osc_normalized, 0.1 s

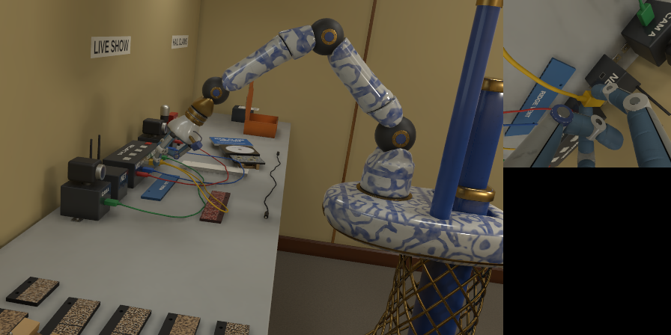R 700 97 122, 53 8 -85, 84 13 53, 24, tips 0 29 102, 14 6 148, -14 6 147. Base. Camera 360 1409 508, 6 -96 -27, -99 -10 12

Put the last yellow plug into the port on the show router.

[0.039, -0.022, -0.073, -0.002, -0.001, -0.051, 0.87, 0.000, 0.000, 0.000, 0.000, 0.000, 0.000, 0.000, 0.000, 0.000, 0.000, 0.000, 0.000]
